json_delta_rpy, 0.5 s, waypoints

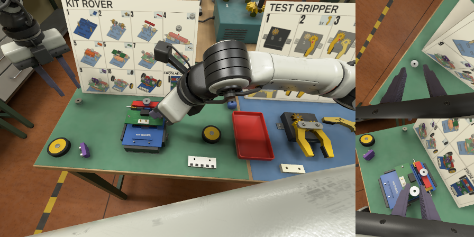R 420 -15 104, 41 41 -81, 70 -71 0, 24. L 590 262 79, 0 0 -100, 49 -87 0, 43. Base. Head -11 56. Camera 140 -14 470, 55 -11 -83, -20 -98 0

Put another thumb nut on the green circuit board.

{"right": {"position": {"x": 0.5, "y": -2.0, "z": -13.1}, "rotation": {"roll": -0.5, "pitch": 0.1, "yaw": 0.5}, "grip": 0.00}, "left": {"position": {"x": 0.1, "y": 0.0, "z": 0.0}, "rotation": {"roll": 0.1, "pitch": -0.1, "yaw": 0.0}}}
